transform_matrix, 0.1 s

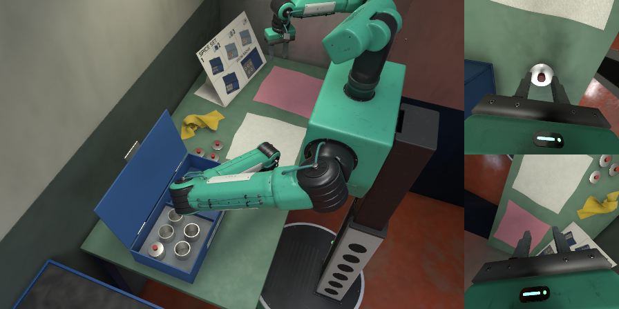R 382 -415 1220, -1 1 -100, 76 64 0, 44. L 282 -17 885, 0 0 -100, -100 0 0, 40. Base. Camera 84 794 2135, 24 -57 -78, -93 -37 -1
right matrix: -0.645 0.764 -0.008 0.382 0.764 0.645 0.006 -0.415 0.010 -0.002 -1.000 1.220; gripper: 0.044
left matrix: 0.004 -1.000 -0.003 0.282 -1.000 -0.004 0.005 -0.017 -0.005 0.003 -1.000 0.885; gripper: 0.040
base: 0.000 0.000 0.000

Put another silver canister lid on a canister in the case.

right matrix: -0.645 0.764 -0.007 0.382 0.764 0.645 0.005 -0.414 0.009 -0.002 -1.000 1.220
left matrix: 0.004 -1.000 -0.004 0.281 -1.000 -0.004 0.002 -0.015 -0.002 0.004 -1.000 0.875
